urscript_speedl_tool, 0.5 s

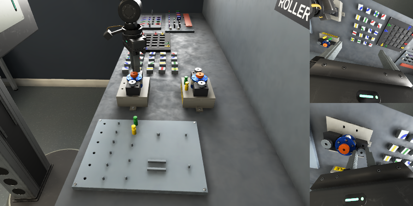R -80 361 686, 0 100 0, -43 0 90, 24. L -13 117 875, 0 100 0, -3 0 100, 110. Base. Camera 449, -1 62 79, 100 2 0

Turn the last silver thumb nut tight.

speedl(in_tool([0.000, 0.001, 0.000, 0.00, 0.00, -0.25]), a=5) # right
rq_move(164) # right
speedl(in_tool([0.000, 0.000, 0.000, 0.00, 0.00, 0.00]), a=5) # left
rq_move(0) # left
set_base([0.000, 0.000, 0.000])
